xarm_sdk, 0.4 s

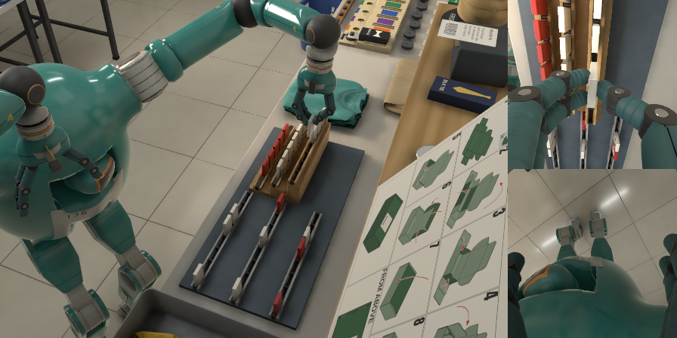R 256 -96 249, 0 -1 -100, -15 -99 1, 126, tips 0 -75 145, 12 74 147, -12 74 147. L 418 476 184, -2 -1 -100, 93 37 -2, 3, tips 0 10 145, 12 -9 146, -12 -9 146. Camera 992 -318 963, -50 51 -70, 72 70 0
right.set_servo_cartesian([255.9, -95.9, 248.6, 179.6, 0.1, -8.6])
right.set_gripper_position(850)
right.move_thumb(0.0, -75.3, 145.2)
right.move_index(11.5, 74.0, 146.9)
right.move_middle(-11.5, 74.2, 147.0)
left.set_servo_cartesian([418.2, 476.2, 183.8, -178.7, 0.0, 111.8])
left.set_gripper_position(18)
left.move_thumb(0.0, 10.3, 144.8)
left.move_index(11.5, -9.3, 146.4)
left.move_middle(-11.5, -9.4, 146.4)

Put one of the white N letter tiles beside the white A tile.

right.set_servo_cartesian([256.1, -95.8, 248.4, 179.7, 0.1, -8.6])
right.move_thumb(0.0, -75.2, 145.2)
right.move_index(11.5, 73.9, 146.9)
right.move_middle(-11.5, 74.1, 147.0)
left.set_servo_cartesian([418.8, 475.7, 158.9, -178.5, -0.6, 111.8])
left.set_gripper_position(0)
left.move_thumb(0.0, -4.3, 137.6)
left.move_index(11.5, 2.6, 141.5)
left.move_middle(-11.5, 2.1, 140.8)
